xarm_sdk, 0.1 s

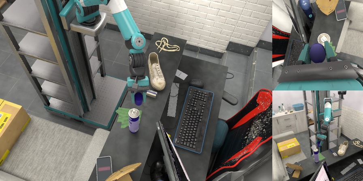R 674 -511 260, 25 -56 -79, -91 -41 0, 40. Camera 857 -1097 1277, -17 52 -84, 94 34 1
arm.set_servo_cartesian([673.7, -511.1, 259.5, 179.8, -37.6, -65.8])
arm.set_gripper_position(362)

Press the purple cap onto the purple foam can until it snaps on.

arm.set_servo_cartesian([672.7, -520.3, 258.4, 179.8, -37.6, -65.8])
arm.set_gripper_position(337)
